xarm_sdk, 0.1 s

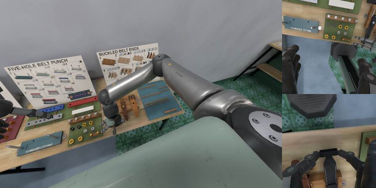R 381 59 48, 1 11 -99, 7 99 11, 40, tips 0 -30 145, 23 93 137, 0 28 147, -23 95 136. L 399 340 347, 0 0 -100, 0 -100 0, 126, tips 0 76 145, 23 -74 147, 0 -74 147, -23 -74 147. Base. Head -22 54. Camera 122 -25 704, 54 -22 -81, -37 -93 0
right.set_servo_cartesian([381.0, 58.8, 47.7, 173.8, 0.3, 175.7])
right.set_gripper_position(270)
right.move_thumb(0.0, -29.8, 144.9)
right.move_index(23.0, 93.0, 137.1)
right.move_middle(0.0, 28.0, 146.7)
right.move_ring(-23.0, 95.2, 135.6)
left.set_servo_cartesian([399.4, 339.5, 346.5, 180.0, 0.2, 0.0])
left.set_gripper_position(850)
left.move_thumb(0.0, 75.7, 144.9)
left.move_index(23.0, -74.0, 146.6)
left.move_middle(0.0, -74.0, 146.6)
left.move_ring(-23.0, -74.0, 146.6)
base.move(0.0, 0.0, 0.0)
head.move(-22.0, 54.0)

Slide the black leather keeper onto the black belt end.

right.set_servo_cartesian([392.9, 58.3, 43.2, 174.2, 0.1, 175.7])
right.set_gripper_position(170)
right.move_thumb(0.0, -26.9, 145.0)
right.move_index(23.0, 98.1, 132.2)
right.move_middle(0.0, 23.5, 145.9)
right.move_ring(-23.0, 97.1, 134.5)
left.set_servo_cartesian([399.6, 339.6, 346.4, 180.1, 0.2, 0.0])
head.move(-21.8, 54.1)
